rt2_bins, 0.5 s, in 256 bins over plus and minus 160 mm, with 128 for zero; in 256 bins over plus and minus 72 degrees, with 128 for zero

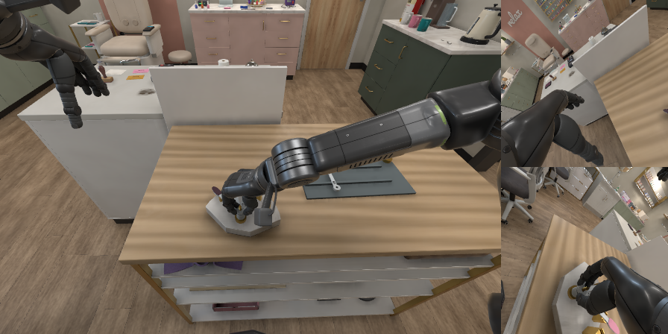R 401 -27 72, 6 -3 -100, 50 87 0, 12, tips 15 33 124, 24 59 125, 6 60 125, -10 43 56, -22 42 51. L 500 239 319, 0 0 -100, -100 0 0, 96, tips 15 12 123, 21 -106 124, 4 -106 125, -13 -107 122, -28 -104 102. Camera 99 -10 518, 71 -10 -70, -13 -99 1

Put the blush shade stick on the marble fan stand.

0 128 128 128 128 128 128 205 127 118 130 129 136 130 128 136 130 128 128 128 128 128 128 128 128 128 128 128 128 0 128 128 128 128 128 128 128 128 128 128 128 128 128 128 128
